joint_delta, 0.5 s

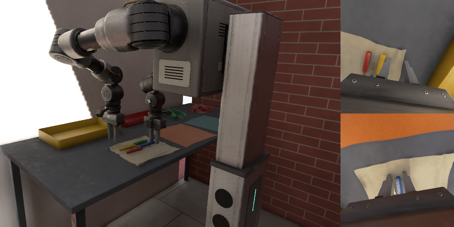R joints 75 11 -118 107 -64 -22 94, 378 -103 17, 0 0 -100, -100 0 0, 28. L joints 83 8 -116 94 -63 -9 85, 463 83 56, 0 0 -100, 100 0 0, 32. Torso joints 805. Base. Camera -392 718 448, 62 -75 -25, -76 -64 4

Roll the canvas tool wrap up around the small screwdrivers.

R510501506515489505513500 B500500500
